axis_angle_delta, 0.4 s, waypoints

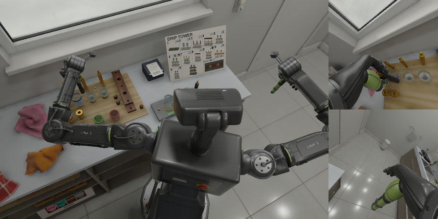R 489 -371 1135, -1 0 -100, 58 -82 -1, 96, tips 15 -12 123, 21 106 124, 4 106 125, -13 107 122, -28 104 102. L 331 657 1070, 0 2 -100, -42 -91 -2, 13, tips 15 -29 124, 25 -56 125, 6 -59 125, -10 -43 56, -22 -42 51. Base. Camera -262 68 1941, 51 10 -85, 23 -97 3

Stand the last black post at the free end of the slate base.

right position: 0.0 0.0 0.0
left position: 1.3 -15.1 -3.1; rotation: -0.09 0.05 -1.00 8.7; gripper: 0.0; thumb: 0.2 -1.6 -0.5; index: -0.3 1.0 -0.4; middle: 0.0 0.6 -0.3; ring: 0.0 0.0 0.0; little: 0.0 0.0 0.0
base: 0.0 0.0 0.0
